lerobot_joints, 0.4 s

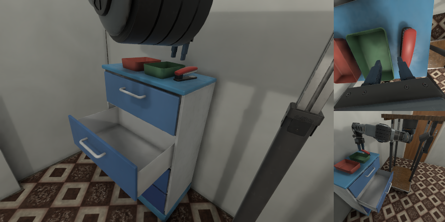R joints 15 104 89 103 81 90 -28, 565 -473 1020, 9 0 -100, -100 0 -9, 44. Torso joints 270. Camera 150 164 1102, 51 -73 -45, -79 -61 9
{"j1.pos": 14.8, "j2.pos": 104.0, "j3.pos": 89.0, "j4.pos": 102.7, "j5.pos": 80.9, "j6.pos": 90.4, "j7.pos": -27.5, "grip.pos": 47, "t1.pos": 269.5}

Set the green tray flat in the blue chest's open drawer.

{"j1.pos": 15.1, "j2.pos": 100.7, "j3.pos": 92.7, "j4.pos": 103.0, "j5.pos": 84.9, "j6.pos": 87.4, "j7.pos": -27.4, "grip.pos": 21, "t1.pos": 269.5}
